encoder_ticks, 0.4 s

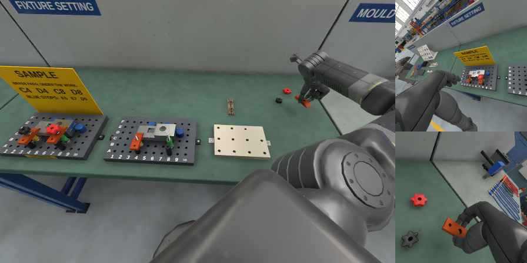R joints 109 106 -116 81 48 -80 92, 194 -786 69, 0 0 -100, -32 -95 0, 23, tips 15 27 124, 24 64 126, 6 64 125, -10 42 56, -22 41 51. L joints 120 42 -72 104 87 -103 60, 427 164 430, 0 0 -100, -100 0 0, 96, tips 15 12 123, 21 -106 124, 4 -106 125, -13 -107 122, -28 -104 102. Torso joints 342. Base. Head -38 51. Camera 55 -50 547, 48 -39 -79, -62 -79 1
3292,3255,731,2974,2599,1133,3092,23,15,27,124,24,64,126,6,64,125,-10,42,56,-22,41,51,3410,2525,1225,3227,3039,871,2736,96,15,12,123,21,-106,124,4,-106,125,-13,-107,122,-28,-104,102,342,0,0,2048,1614,2631

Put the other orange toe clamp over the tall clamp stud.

3264,3336,804,3150,2576,1155,2966,8,17,48,117,22,52,122,5,55,122,-11,42,56,-22,42,50,3410,2525,1225,3227,3039,871,2737,96,15,12,123,21,-106,124,4,-106,125,-13,-107,122,-28,-104,102,342,0,0,2048,1613,2631
